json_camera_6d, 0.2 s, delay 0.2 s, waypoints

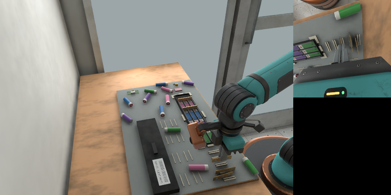R 251 193 721, 6 81 58, 18 57 -80, 1. Camera 648, -6 -81 -58
{"arm": {"position": [0.251, 0.193, 0.721], "rotation": [0.982, -0.153, 0.113, 0.181, 0.566, -0.804], "gripper": 0.001}}

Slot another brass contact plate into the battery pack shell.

{"arm": {"position": [0.234, 0.136, 0.788], "rotation": [0.980, -0.157, 0.119, 0.188, 0.563, -0.805], "gripper": 0.000}}
